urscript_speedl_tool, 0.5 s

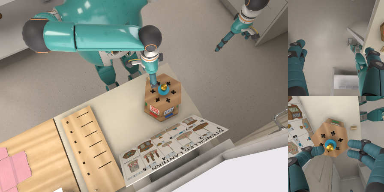R 0 732 371, 0 100 0, -25 0 97, 45, tips 0 -32 130, 12 30 131, -12 30 130. L 362 778 555, 0 100 0, -88 0 -47, 126, tips 0 75 145, 12 -74 147, -12 -74 147. Base. Camera 1885, -3 93 36, 100 3 0

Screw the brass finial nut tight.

halt
